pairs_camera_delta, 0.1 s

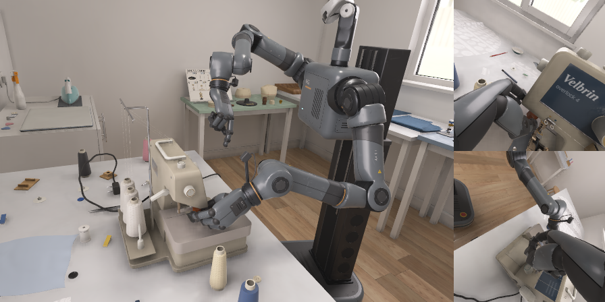R -44 -63 960, -47 79 40, 50 61 -61, 0, tips 35 77 95, 30 110 121, 6 40 65, -13 38 60. L -75 162 768, -77 26 59, 41 -51 76, 6, tips 15 -30 123, 25 -60 124, 6 -45 63, -14 -43 56. Base. Camera 1312, 6 -92 -38

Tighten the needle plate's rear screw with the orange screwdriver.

R: position x=+0 y=+1 z=-1 rotation rx=+0.1 ry=+0.0 rz=+0.0 thumb thumb_x=+0 thumb_y=+0 thumb_z=+0 index index_x=+0 index_y=-1 index_z=+0 middle middle_x=+0 middle_y=+0 middle_z=+0 ring ring_x=+0 ring_y=+0 ring_z=+0 | L: position x=-1 y=+4 z=-1 rotation rx=-0.5 ry=+7.3 rz=+3.1 grip=-6 thumb thumb_x=+5 thumb_y=-24 thumb_z=-8 index index_x=-2 index_y=+21 index_z=-10 middle middle_x=+0 middle_y=+0 middle_z=+0 ring ring_x=+0 ring_y=+1 ring_z=+1 | base forward=+0 left=+0 turn_left=+0.0
